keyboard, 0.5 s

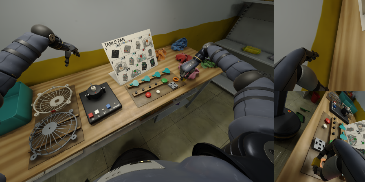R 344 459 496, 0 100 0, -93 1 -38, 9, tips 15 30 124, 15 63 125, 7 44 64, -10 41 57, -22 41 52. L -428 336 549, -33 94 7, -22 0 -98, 96, tips 15 12 123, 21 -106 124, 4 -106 125, -13 -107 122, -28 -104 102. Camera 512, 0 77 64, 100 0 0

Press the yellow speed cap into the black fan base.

R> a4 r13 s3 e1 x9 middle 0 1 -1 ring -1 1 -1 little 0 1 -1
